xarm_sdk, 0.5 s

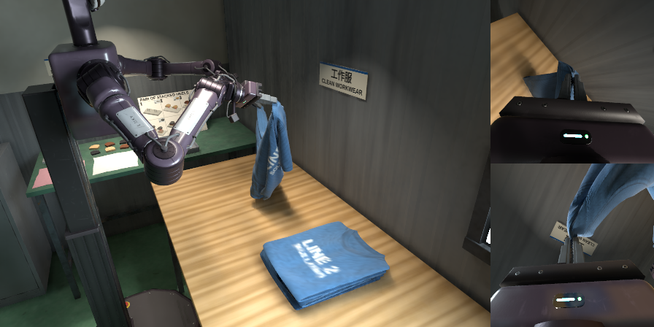R 598 -208 514, 94 1 -35, -21 82 -54, 3. L 695 145 388, 76 1 -66, 49 -67 56, 5. Base. Camera 98 -1240 842, 31 84 -44, 92 -38 -6
right.set_servo_cartesian([597.7, -208.0, 513.8, -123.0, 50.2, -116.0])
right.set_gripper_position(25)
left.set_servo_cartesian([695.0, 145.2, 387.7, 139.5, -30.6, 60.0])
left.set_gripper_position(40)
base.move(0.0, 0.0, 0.0)

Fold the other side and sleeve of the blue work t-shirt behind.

right.set_servo_cartesian([632.3, -216.7, 519.2, -115.7, 31.5, -102.8])
right.set_gripper_position(10)
left.set_servo_cartesian([702.8, 201.9, 440.4, 127.1, -20.5, 74.4])
left.set_gripper_position(25)
